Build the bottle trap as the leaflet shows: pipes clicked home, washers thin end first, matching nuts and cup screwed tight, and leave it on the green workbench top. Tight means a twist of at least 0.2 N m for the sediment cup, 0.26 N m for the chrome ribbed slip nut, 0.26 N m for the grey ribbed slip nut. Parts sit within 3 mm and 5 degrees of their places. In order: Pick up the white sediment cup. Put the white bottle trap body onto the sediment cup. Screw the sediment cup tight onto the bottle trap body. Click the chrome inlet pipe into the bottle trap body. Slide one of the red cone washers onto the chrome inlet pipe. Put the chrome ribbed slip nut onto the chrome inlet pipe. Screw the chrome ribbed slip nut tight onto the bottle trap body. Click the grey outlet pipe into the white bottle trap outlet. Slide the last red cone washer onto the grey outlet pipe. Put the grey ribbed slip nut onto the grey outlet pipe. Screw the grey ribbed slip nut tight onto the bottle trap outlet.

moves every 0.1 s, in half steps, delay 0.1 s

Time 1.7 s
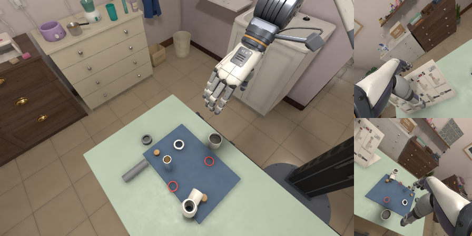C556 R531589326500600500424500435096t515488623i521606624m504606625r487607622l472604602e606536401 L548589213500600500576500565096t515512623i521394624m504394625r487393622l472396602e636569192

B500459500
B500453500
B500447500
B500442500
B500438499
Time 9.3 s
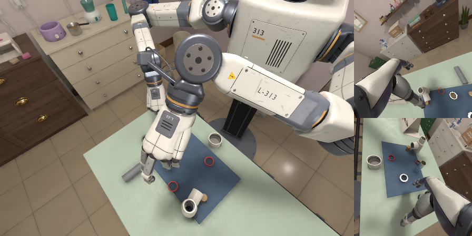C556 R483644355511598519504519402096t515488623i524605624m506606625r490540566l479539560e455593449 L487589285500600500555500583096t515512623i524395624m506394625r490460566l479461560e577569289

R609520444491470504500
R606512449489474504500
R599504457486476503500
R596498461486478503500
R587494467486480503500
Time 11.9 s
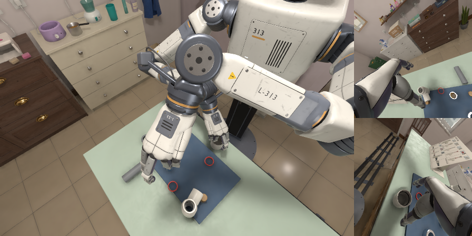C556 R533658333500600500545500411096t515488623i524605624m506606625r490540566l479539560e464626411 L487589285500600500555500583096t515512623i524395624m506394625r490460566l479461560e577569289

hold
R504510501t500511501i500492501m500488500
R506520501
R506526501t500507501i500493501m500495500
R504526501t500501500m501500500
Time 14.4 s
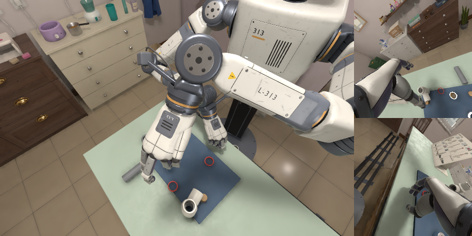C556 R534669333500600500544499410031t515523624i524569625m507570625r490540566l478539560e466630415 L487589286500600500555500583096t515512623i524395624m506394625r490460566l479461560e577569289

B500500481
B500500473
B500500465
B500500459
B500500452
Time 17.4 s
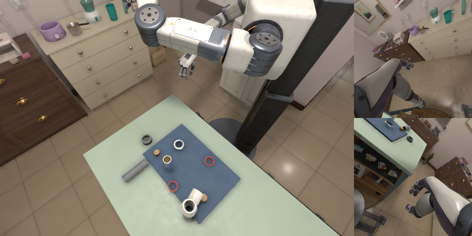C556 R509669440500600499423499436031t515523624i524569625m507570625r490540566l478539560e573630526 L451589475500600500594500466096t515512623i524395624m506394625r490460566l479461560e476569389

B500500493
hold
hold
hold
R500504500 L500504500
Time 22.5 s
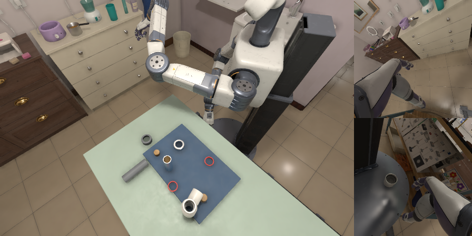C556 R553778410500600500498500400080t515499624i524594625m507594625r490540566l478539560e571694502 L453634478500600500593500464096t515512623i524395624m506394625r490460566l479461560e475614390

R563540430500482500500
R553534440498484500500
R543528452498486500500
R533522464500490500500
R522514477500494500500
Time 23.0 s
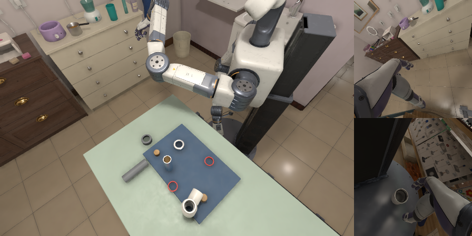C556 R566786396500600500512500401080t515499624i524594625m507594625r490540566l478539560e572700491 L453634478500600500593500464096t515512623i524395624m506394625r490460566l479461560e475614390

R513508485500496500500
R507504492
R503502495
hold
hold
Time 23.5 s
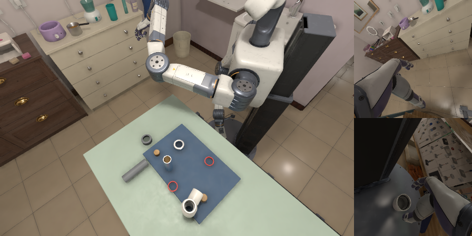C556 R569789392500600500515500401080t515499624i524594625m507594625r490540566l478539560e573701486 L453634478500600500593500464096t515512623i524395624m506394625r490460566l479461560e475614390

R500502500
R500514500
R500528498
R499542496
R501548496
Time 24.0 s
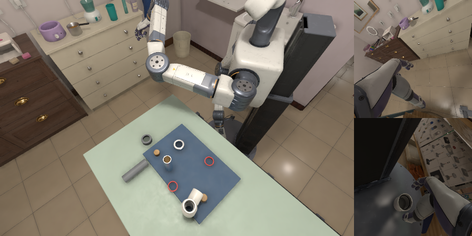C556 R569794391500600500515500401080t515499624i524594625m507594625r490540566l478539560e572702483 L453634478500600500593500464096t515512623i524395624m506394625r490460566l479461560e475614390

R502548498
R502542500
R500532500
R500522500
R498512500
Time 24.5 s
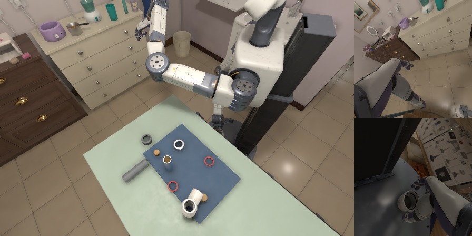C556 R569803391500600500515500401080t515499624i524594625m507594625r490540566l478539560e570703478 L453634478500600500593500464096t515512623i524395624m506394625r490460566l479461560e475614390

hold
hold
Rt500508500i500492500m500494500
Rt500514500i500486500m500487500
Rt500514500i500486500
Rt500512500i500487500m500488500
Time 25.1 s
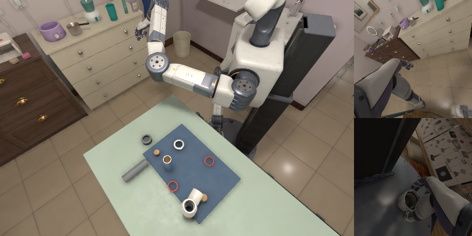C556 R569804391500600500515500401067t515506624i524587625m507589625r490540566l478539560e570703477 L453634478500600500593500464096t515512623i524395624m506394625r490460566l479461560e475614390

Rt500506500i500488500m500488500
Rt501500500i499500500m500499500
R500502500t502516499i499495500m500496499r500501499l501500499
Rt503533494i498489498m499491497r500500497l501500497
Rt503543488i498481496m499484495
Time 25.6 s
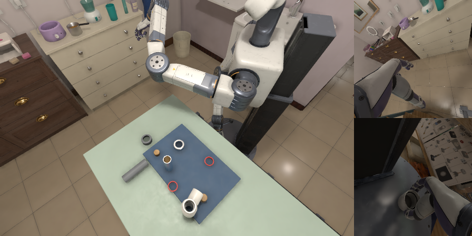C556 R569804391500600500515500401053t515511624i524579625m507579625r490540566l479539559e570703477 L453634478500600500593500464096t515512623i524395624m506394625r490460566l479461560e475614390

Rt503540489m499483495r500500497
Rt503541488i498478495m500480494r500500497l501500497
Rr500500497
Rr500500497
Rr500500497l500500498
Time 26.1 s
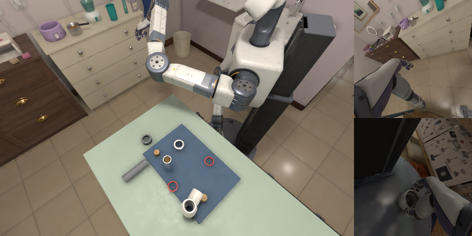C556 R569804391500600500515500401051t515513624i524579625m506579625r491540561l479539555e570703477 L453634478500600500593500464096t515512623i524395624m506394625r490460566l479461560e475614390

R502492500
R502476500
R498454502r499501498l500501499
R493434508
R478426523500506500500
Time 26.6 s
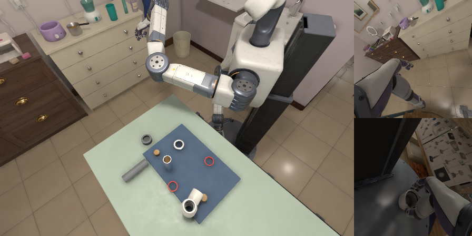C556 R569799391500600500515500401051t514513624i524578625m506579625r490540558l479539553e571703480 L453634478500600500593500464096t515512623i524395624m506394625r490460566l479461560e475614390

R458426546500512500500r500501499l500501499
R441430568500518500500
R431434580500522500500
R429440582500522498500r500502499l500501499
R426442585500524498500
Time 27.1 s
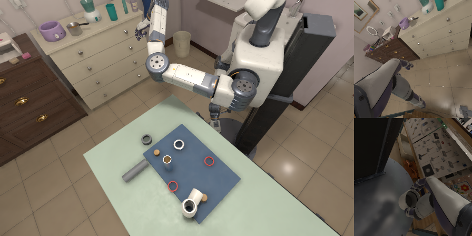C556 R557779405500600500502500400051t514513624i524578625m506579625r490541557l478541551e572694503 L453634478500600500593500464096t515512623i524395624m506394625r490460566l479461560e475614390

R427442583500526500500
R428440585500534500500
R430440584500540500500
R430440586502544500500
R430442586502548500500
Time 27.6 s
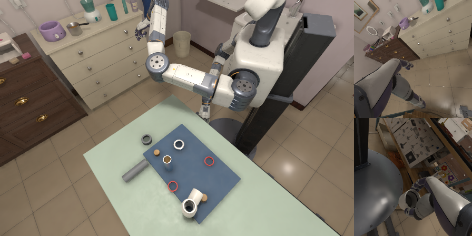C556 R540766424500600499478499403051t514513624i524578625m506579625r490543556l478542551e576685517 L453634478500600500593500464096t515512623i524395624m506394625r490460566l479461560e475614390

R432442586500548500500
R433436581500546500500
R436424573500542500500
R441412557500534500500
R447398542500524500500
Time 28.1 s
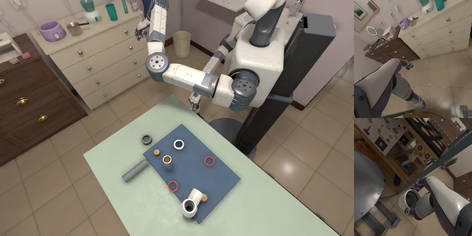C556 R523749445501600499441500419051t514513624i524578625m506579625r490543556l478542551e584676527 L453634478500600500593500464096t515512623i524395624m506394625r490460566l479461560e475614390

R455388528500516500500e481458526
R457384521502514500500e473458526
R459388521502512500500
R461394520500512500500
R465404518500510500500
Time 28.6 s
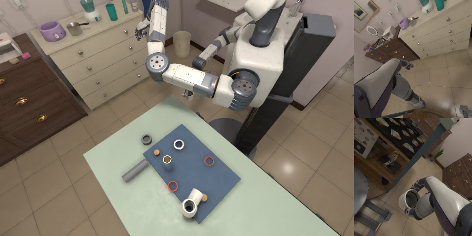C556 R510719454500600500428500430051t514513624i524578625m506579625r490543556l478542551e579665534 L453634478500600500593500464096t515512623i524395624m506394625r490460566l479461560e475614390

R470418514500508500500
R474430514500508500500
R478442511500506500500
R483456508500506500500
R489470504
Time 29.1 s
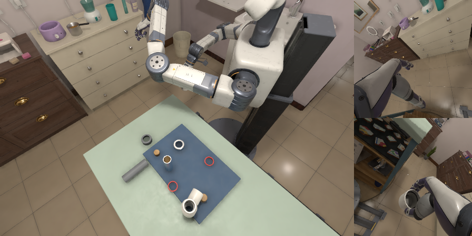C556 R504702457500600500424500436051t514513624i524578625m506579625r490543556l478542551e575660536 L453634478500600500593500464096t515512623i524395624m506394625r490460566l479461560e475614390

R495484503
R496490503
R498494500
hold
R500500500
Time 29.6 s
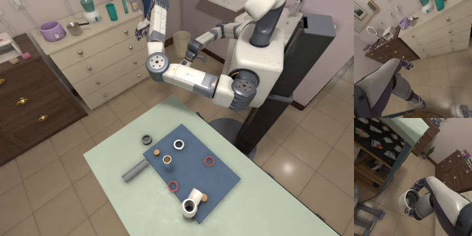C556 R502697458500600500423500437051t514513624i524578625m506579625r490543556l478542551e573658537 L453634478500600500593500464096t515512623i524395624m506394625r490460566l479461560e475614390

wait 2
Rt505541488m499480495
hold
R500494500e498492500 L500494500e500494500
R500482500e498480500 L500484500e500484500
R500470500e498468500 L500470500e500470500
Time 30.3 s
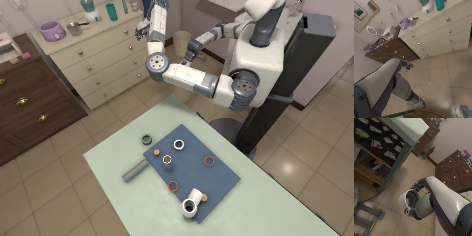C556 R502696458500600500423500437051t515513625i524578625m506579625r490543556l478542551e573656537 L453633478500600500593500464096t515512623i524395624m506394625r490460566l479461560e475613390

R500458500e498462500 L500458500e500460502
R500450500e496458501 L500448500e503454504
R500454500e498460500 L500454500e500458502
R500460500e500460498 L502460500e500462500
R500460500e500458498 L500462500e500460500
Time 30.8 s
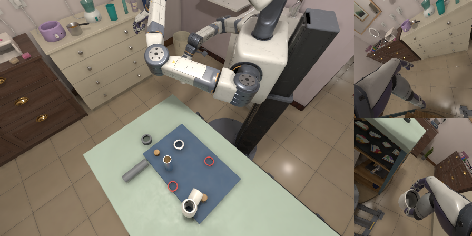C556 R502686458500600500423500437051t515513625i524578625m506579625r490543556l478542551e573646537 L453622478500600500593500464096t515512623i524395624m506394625r490460566l479461560e476602390

R500458500e500458500 L500458500e500458500
R500458500e500460500 L500460500e500458500
R500460500e500458500 L500460500e500460500
R500458500e500458500 L500458500e500458500
R500460500e500458500 L500460500e500460500
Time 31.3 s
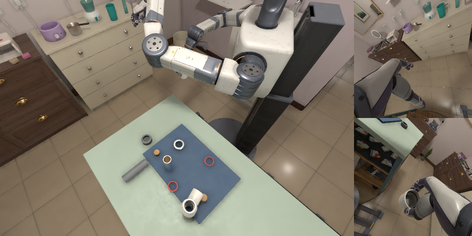C556 R502675458500600500423500437051t515513625i524578625m506579625r490543556l478542551e573636537 L453612478500600500593500464096t515512623i524395624m506394625r490460566l479461560e476592390

R500458500e500458500 L500458500e500458500
R500460500e500458500 L500460500e500460500
R500458500e500460500 L500458500e500458500
R500458500e500460500 L500458500e500458500
R500460500e500460498 L500460500e500460500
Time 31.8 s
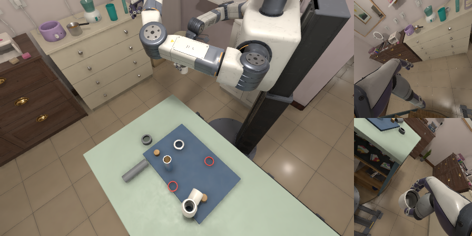C556 R502666458500600500423500437051t515513625i524578625m506579625r490543556l478542551e573627537 L453603478500600500593500464096t515512623i524395624m506394625r490460566l479461560e476583390

R500460500e500458500 L500460500e500458500
R500458500t503541487e500458500 L500460500e500458500
R500458500e500458500 L500458500e500458500
R500464500e502460498 L500464500e500462500
R500476500e502468498 L500476500e498470498
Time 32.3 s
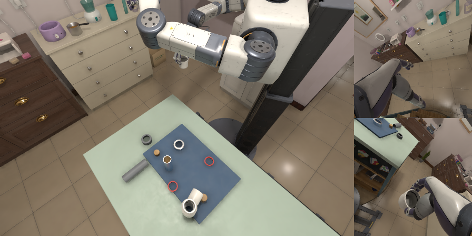C556 R502655458500600500423500437051t515513624i524579625m506579625r490543556l478542551e573617537 L453592478500600500593500464096t515512623i524395624m506394625r490460566l479461560e476573390

Re502482498 L500490500
hold
hold
R500498500
hold
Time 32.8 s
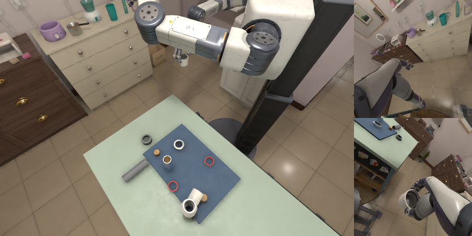C556 R502652458500600500423500437050t514513624i524579625m506579625r490543556l478542551e573613537 L453589478500600500593500464096t515512623i524395624m506394625r490460566l479461560e475569390

hold
B500500501
L500498500 B500500506
B500500514
B500500522
B500500530
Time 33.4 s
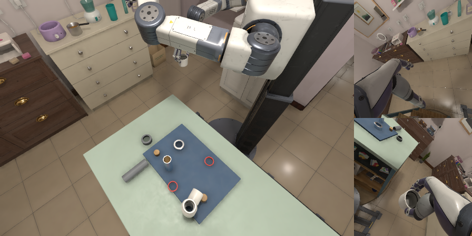C556 R501652456500600500424500435050t514513624i524579625m506579625r490543556l478542551e568613536 L451589474500600500594500467096t515512623i524395624m506394625r490460566l479461560e476569386

B500500537
B500500544
B500500550
B500500556
B500500562
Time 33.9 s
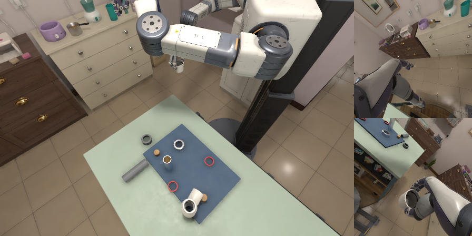C556 R493652441500600500436500423050t514513624i524579625m506579625r490543556l478542551e546613530 L441589451500600500598500482096t515512623i524395624m506394625r490460566l479461560e481569366

B500500567
B500500571
B500500575
B500500579
B500500580
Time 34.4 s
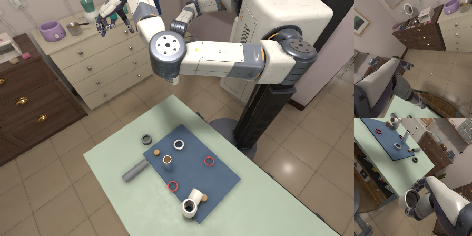C556 R487652417500600500456500410050t514513624i524579625m506579625r490543556l478542551e519613518 L434589414500600500600500506096t515512623i524395624m506394625r490460566l479461560e491569344

B500500581
B500500584
B500500583
B500500581
B500500581
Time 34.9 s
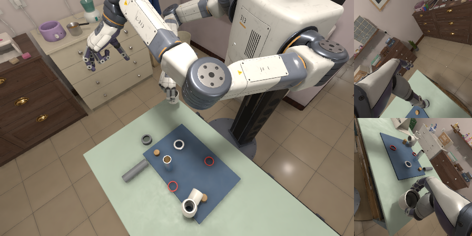C556 R489652381500600500489500401050t514513624i524579625m506579625r490543556l478542551e482613484 L439589361500600500592500539096t515512623i524395624m506394625r490460566l479461560e519569312

B500500579
B500500575
B500500572
B500500569
B500500562
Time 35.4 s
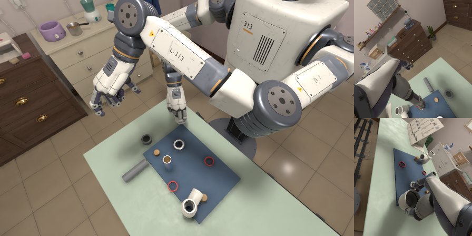C556 R499652353500600500518500402050t514513624i524579625m506579625r490543556l478542551e464613451 L457589320500600500577500564096t515512623i524395624m506394625r490460566l479461560e548569296

B500500558
B500500552
B500500545
B500500537
B500500531
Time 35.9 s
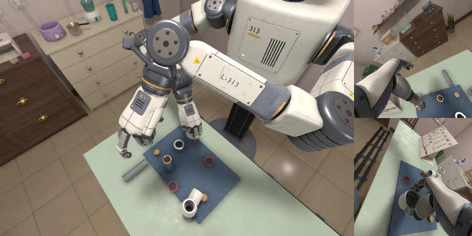C556 R510652337500600500536500407050t514514624i524579625m506579625r490543556l478542551e458613430 L475589297500600500564500577096t515512623i524395624m506394625r490460566l479461560e566569290

B500500524
B500500516
B500500507
hold
hold
